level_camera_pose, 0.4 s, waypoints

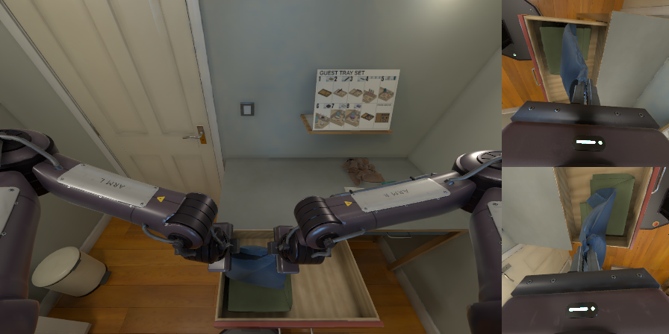R 75 557 207, -18 93 31, 0 31 -95, 6. L -59 537 206, 17 93 31, 0 -32 95, 4. Base. Head 0 43. Camera 1645, 0 68 73, 100 0 0
R519639302482593531500531405006 L485634301517593531500468595004 B500500500 E500500

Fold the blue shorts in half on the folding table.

R519644297482594528500529404007 L485639296517594529500471596006
